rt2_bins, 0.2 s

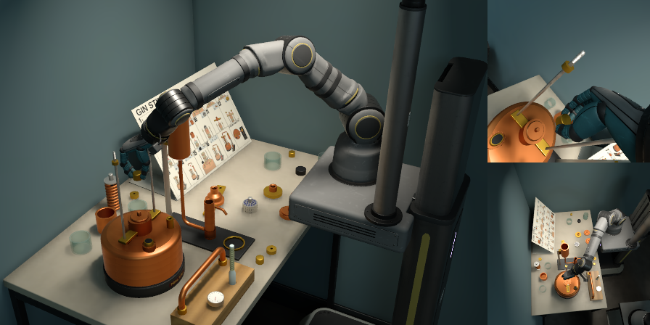R 471 404 1037, 0 0 -100, 100 9 0, 15, tips 12 23 104, 18 51 105, 3 50 105. Base. Camera -330 1393 1841, 39 -75 -53, -89 -46 0

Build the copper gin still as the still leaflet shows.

0 131 129 97 128 128 127 254 128 128 128 128 128 128 128 128 128 128 128 128
